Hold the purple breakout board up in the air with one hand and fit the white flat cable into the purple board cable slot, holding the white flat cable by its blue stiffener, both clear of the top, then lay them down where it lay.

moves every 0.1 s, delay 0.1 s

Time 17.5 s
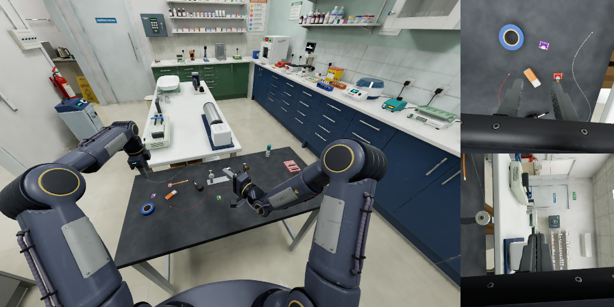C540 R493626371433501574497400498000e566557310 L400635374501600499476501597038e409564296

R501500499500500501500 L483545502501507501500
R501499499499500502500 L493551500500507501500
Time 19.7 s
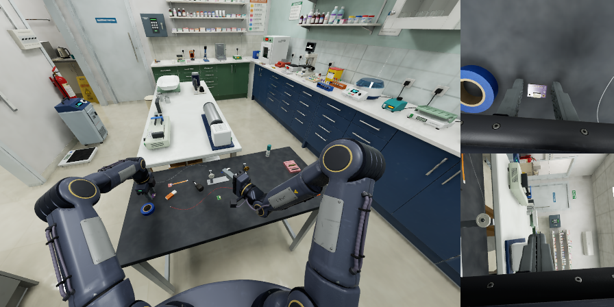C540 R493627371433500574500400499000e567558311 L393680375501600500492500600038e399585305

hold
L501500499
hold
L501500499500500500462
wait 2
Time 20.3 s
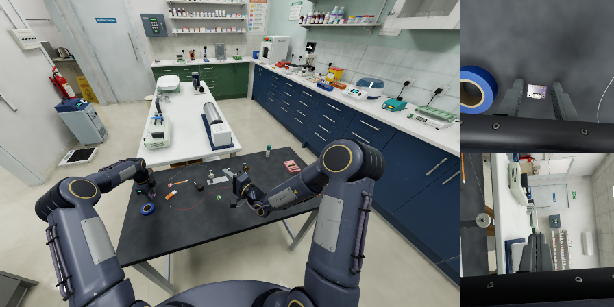C540 R493627371433500574500400499000e566558311 L393681375500600500492500600038e399585305

hold
hold
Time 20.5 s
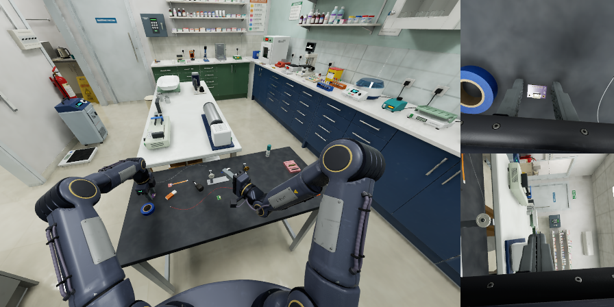C540 R493627371433500574500400499000e566558311 L393681375500600500492500600036e399585305

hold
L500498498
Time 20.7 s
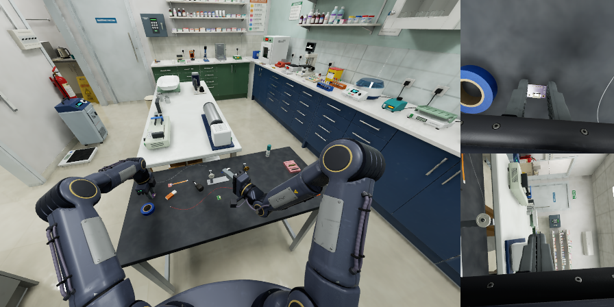C540 R493627371433500574500400499000e566558311 L393681375500600500492500600025e399585305

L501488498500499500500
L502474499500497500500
